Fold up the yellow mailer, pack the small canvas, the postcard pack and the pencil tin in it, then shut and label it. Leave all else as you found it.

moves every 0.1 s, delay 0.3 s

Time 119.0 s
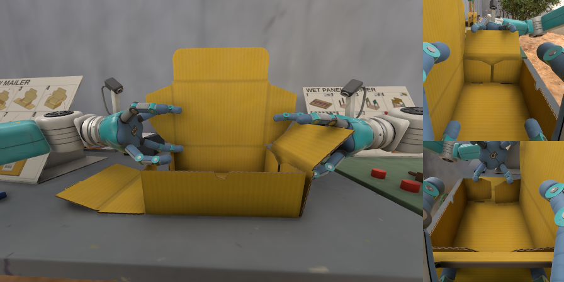C512 R540513319401513503511569571120t500435625i562500625m500567625r432500625e632514258 L481509321600501497498428431108t500559623i560500623m500438623r442500623e380517269 E500512

Lm500478490
Rm501497501
Lm500479491
Lm500479491
R495502501i500500501m500499500
R494496501499500501500t500500501i501500500m500501500 Lm500480492r495500498
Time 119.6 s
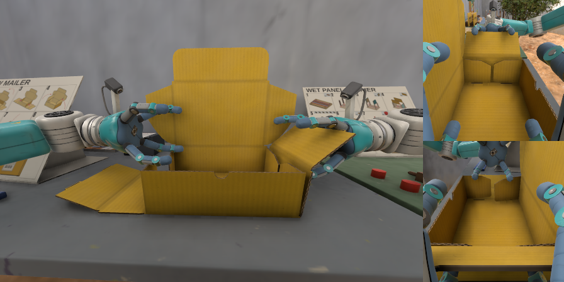C512 R540514319401513503512569571112t500437625i560500625m500562626r435500626e632514258 L481509321600501496498428431108t500559623i560500623m500438623r440500624e381517269 E500512

R494491501499500502500t500498500i501500500m500501500 Lm500480492
R495488502500500503500t500497500i502500500 Lm500480492
R496488502500500503500t500496500i504500501 Lm500480492r494500498
R497488501500500503500i504500500r502500501 Lm500480492
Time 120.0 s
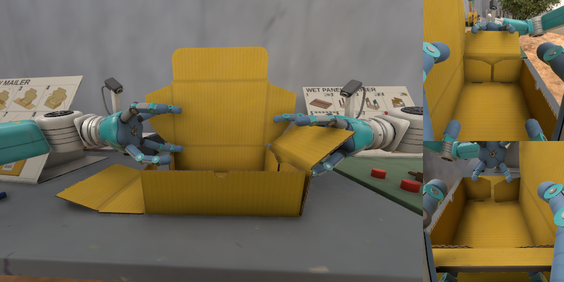C512 R539513319401513504512570571115t500436625i561500625m500564626r433500625e632514258 L481509321600501497498428431107t500559623i560500623m500439623r441500624e380517269 E500512

R498487501t500498500m500498501r503500501
R497487501500499502500m500497501 Lm500480492
R495489501t500499500r505500502
R493491501500500501500m500495502r506500502 Lm500480492
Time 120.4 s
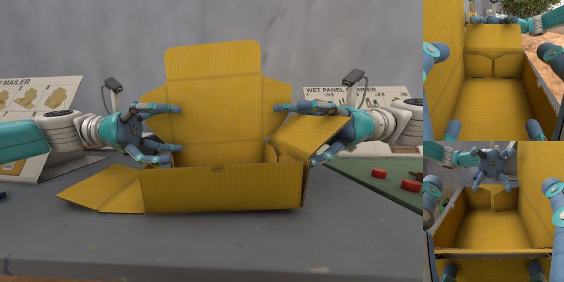C512 R539507319401510504510570571121t500432625i565500625m500566626r431500625e633512259 L480509322600501497499428431106t500559623i560500623m500440623r440500623e381517269 E500512

R492492501
R491494501500500500500m500494502r507500502
R491497501500500499500t500501499 Lr497500499
Rm500493502r508500502
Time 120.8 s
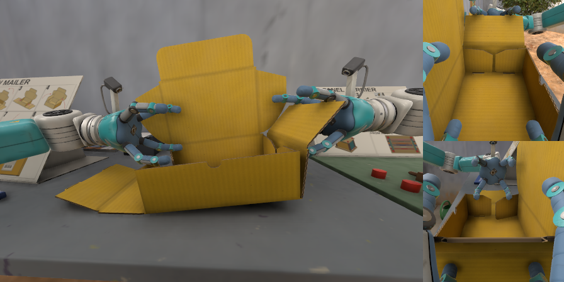C512 R537502319401509504509570571123t500430625i566500625m500567626r431500625e632511261 L480509322600502497499428430106t500559623i560500623m500440623r439500623e380517269 E500512

R494501501r509500502 Lr498500499
Rt500500501m500492502
Rt500500501r510500503 Lm500480493
R497504501m500491502 Lr498500500
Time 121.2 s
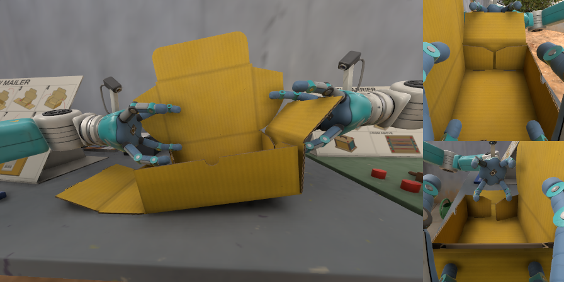C512 R536501319401512504511570571122t500431624i566500625m500566626r431500625e633509262 L480509322600502498500429430106t500559623i560500623m500440623r439500623e380517269 E500512

R500509500r511500503
R502513500 Lr498500500
R503515500m500492502r510500503
R502516500500500500500
R501516501
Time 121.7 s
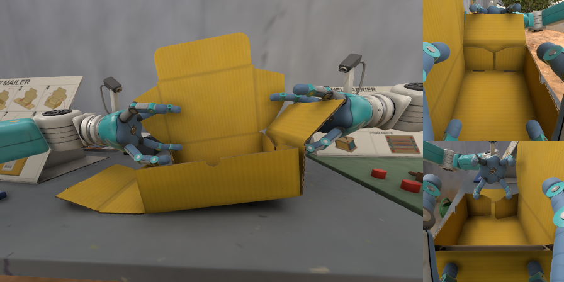C512 R537503319401512504511570571120t500431625i566500625m500565626r433500625e633510261 L480509322600502497500429430105t500559623i560500623m500441623r440500623e380517269 E500512

R502514501500500499500e501502497
R504510501500500498500
R510507500500500497500
R519507500499500494500m500496501r505500501
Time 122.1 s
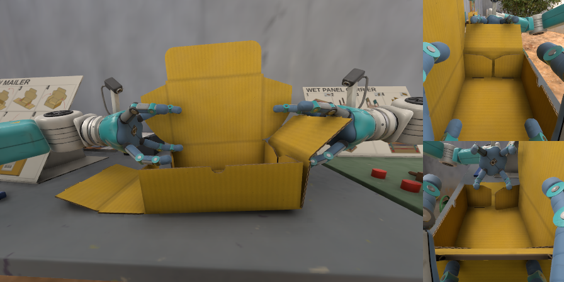C512 R539509319401512504511570571118t500431625i566500625m500562627r436500626e632513258 L481509322600501497499428430105t500559623i560500623m500441623r442500624e380517269 E500512

R528508500499500491500m500498501r503500501 Lr495500498
R535511500500500488500m500499500r501500500 Lm500479492r494500498
R541512500500500487500m500504499r496500499
R545511500499500488500t500497499i504500499m500508497r491500497
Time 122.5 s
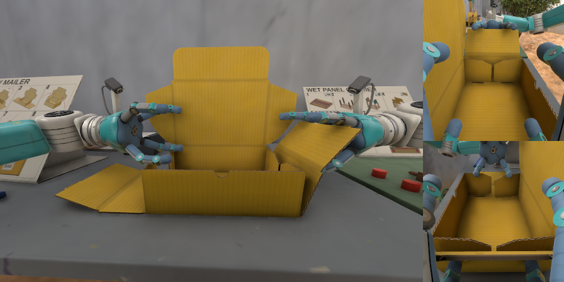C512 R544513318402518504515569571115t500431625i566500625m500559628r440500628e635510256 L481509321600501497498428431105t500559623i560500623m500441624r442500624e381517269 E500512

R546511499499500490500t500505498i497500498m500505495r496500495 Lr493500498
R545513499499500492500t500509498i493500498m500499496r502500496e509485486
R539513499500500495500t500510498i492500498m500496497r505500497e506490490 Lr492500498
R529511500500500497500t500510499i491500499m500492499r509500499
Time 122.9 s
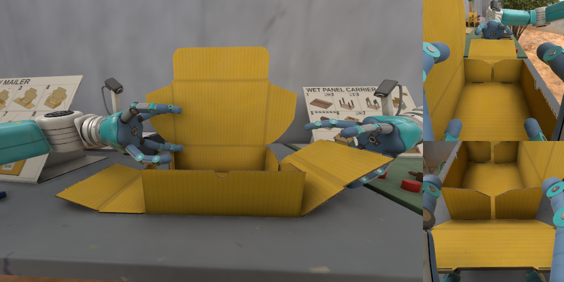C512 R565519318407537504529565570119t500430625i567500625m500563627r436500626e642500249 L481509321600501497498428431105t500559623i560500623m500441624r442500623e381517269 E500512

R518507500t500509500i489500500m500489500r511500500 Lr492500498
R507502501t500507500i488500500m500488500r512500500 Lr492500498
Rt500506500i488500500m500489500r512500500 Lm500478492r492500498
Rt500506500i488500500m500489500r512500500
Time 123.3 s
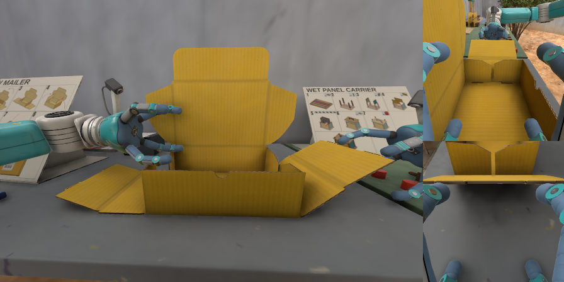C512 R579524317410543504533563570103t500442623i558500623m500558623r442500623e644497246 L481509321600501497498428431105t500559623i560500623m500441624r442500623e381517269 E500512

Rt500506500i495500500m500495500r505500500 Lr492500498
Rt500507500i495500500m500495500r505500500
Rt500508500m500496500r503500500 Lr492500497
Rt500503500i491500499m500491499r509500499
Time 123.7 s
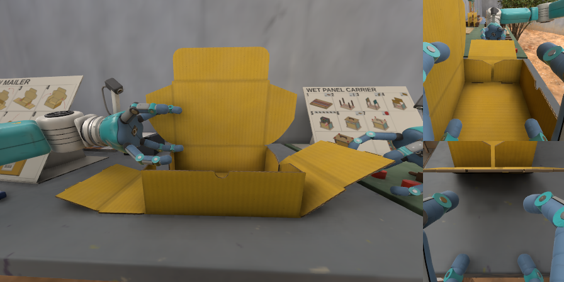C512 R581525317410544504533563570079t500452623i542500623m500544623r457500623e644497245 L481509321600501496498428431106t500559623i560500623m500440624r441500624e381517269 E500512

Rt500514497i475500493m500474493r525500493
R493503501500500501500t500505499i494500499m500494499r506500499 Lm500479492
R480509502500500504500t500500501i507500501m500507501r493500501 Lr491500498
R471510503500499505500i514500503
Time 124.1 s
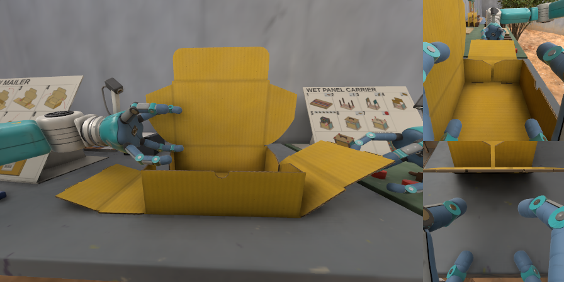C512 R581525317410544504533563570064t500459623i536500623m500537623r464500623e644497245 L481509321600501496498427431106t500559623i560500623m500440624r441500623e381517269 E500512

R469505503500499504500t500497501 Lr491500498
R472498502500500502500
R476493501500501502500m500501500
R478490501500500503500
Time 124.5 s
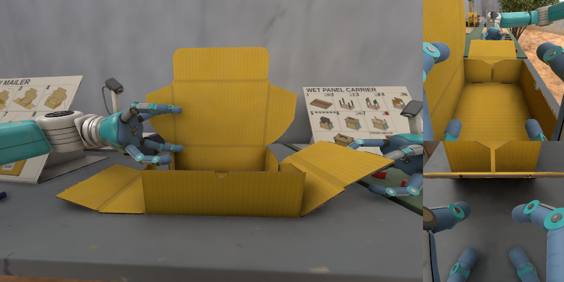C512 R574528318408539503530565570060t500462623i535500623m500535623r465500623e642502247 L481509321600501496498427431106t500559623i560500623m500440624r440500623e381517269 E500512

R478487502500500504500 Lr492500497
R477484502500500505500
R476485502500500506500
R475487502500500506500e494506509 Lm500480491
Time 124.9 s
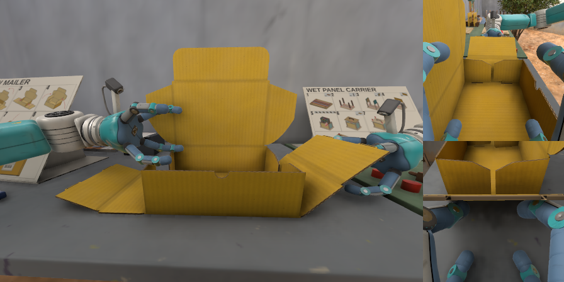C512 R562525318407536503527566570064t500461623i538500623m500539623r462500623e640505250 L481509321600501496498427431106t500559623i560500623m500440624r440500623e381517269 E500512

R475489502500500507500e493507509
R476492501500500507500
R478494501500500507500 Lm500478492
R480497502500500506500
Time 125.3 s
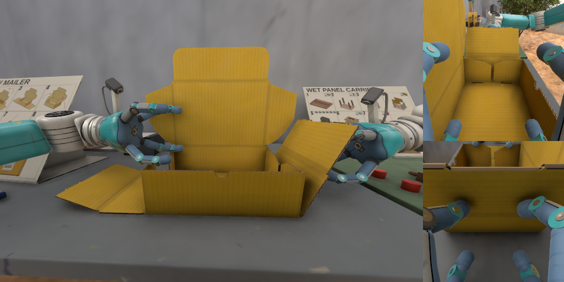C512 R552519319404528503522568570064t500462623i539500623m500539623r461500623e638507254 L481509321600501496498427431105t500559623i560500623m500441624r441500623e381517269 E500512

R481498502500500505500
R486499501500500504500t500499500
R493500501t500499500
hold
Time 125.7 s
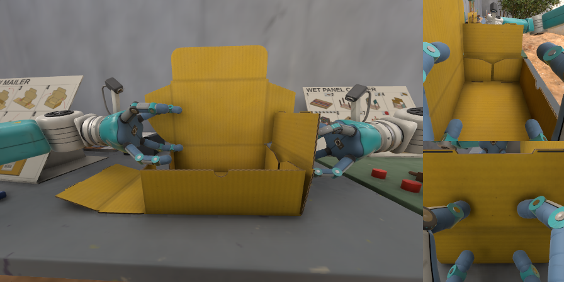C512 R542516319402518503515569571063t500462623i538500623m500539623r461500623e634512257 L481509322600501496498427431105t500559623i560500623m500441623r440500623e381517269 E500512

Lm500478493
hold
R497498501500500494500i501500501r500500501
R494494500500500484500 L499513502499500500500r492500498
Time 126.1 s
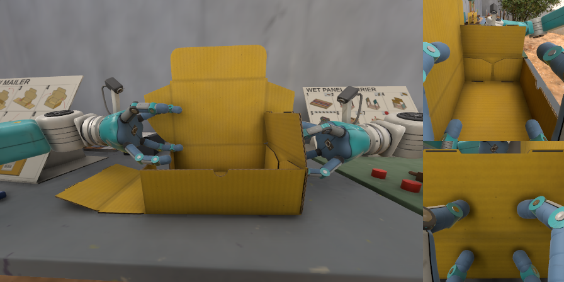C512 R539516319401514503512570571064t500461623i538500623m500539623r462500623e632515258 L481509322600501497498427431105t500559623i560500623m500441623r440500623e381517269 E500512

R491492500499500475500 Lm500479492
R489494501498500470500
R488496501498500467500 L498513501499499499500
R488499502498500466500 Lm500480492
